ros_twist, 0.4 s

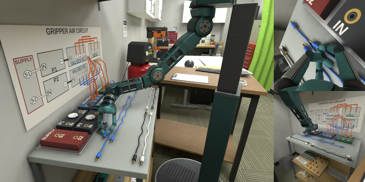R 337 501 877, -26 52 -81, 47 -67 -58, 16, tips 0 30 107, 6 4 149, -10 6 150. Base. Camera -162 966 1350, 52 -78 -36, -83 -56 0

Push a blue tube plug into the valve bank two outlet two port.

twist: {linear: {x: 0.002, y: -0.001, z: 0.032}, angular: {x: 0.01, y: -0.03, z: 0.02}}
gripper: {position: 0.013}
thumb: {thumb_x: 0.000, thumb_y: -0.003, thumb_z: -0.003}
index: {index_x: 0.000, index_y: 0.000, index_z: 0.000}
middle: {middle_x: 0.000, middle_y: 0.002, middle_z: 0.001}
cmd_vel: {linear: {x: 0.000, y: 0.000}, angular: {z: 0.000}}
